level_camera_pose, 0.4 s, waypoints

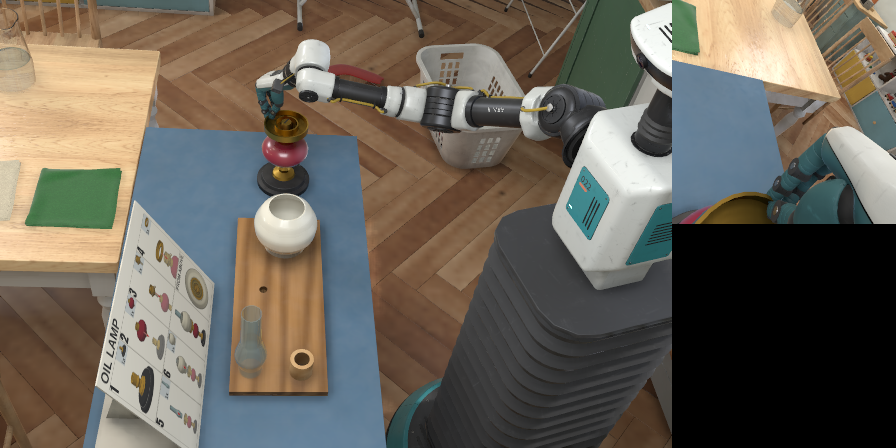R -52 1168 1447, 2 100 -2, -82 2 58, 0, tips 16 42 124, 21 52 126, 5 52 125, -12 46 122, -28 49 109. Base. Camera 2121, 7 73 68, 100 -9 0
R487792612502600498418502558000t500500500i500500500m500500500r500500500l500500500 B500500500

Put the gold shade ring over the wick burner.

R487794612501600500418501558000t500499500i500501500m500501500r500501500l500501500
